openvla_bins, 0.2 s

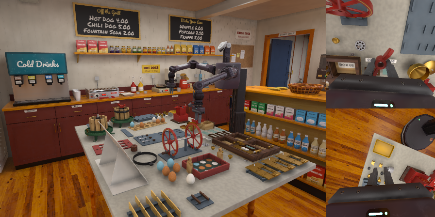R 100 -192 2434, 1 98 22, 82 12 -56, 18. L 280 103 1612, 1 97 23, -47 -20 86, 31. Base. Camera 621, -1 -98 -22

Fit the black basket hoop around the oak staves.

128 128 128 128 128 128 41 128 128 128 128 128 128 50 134 100 140
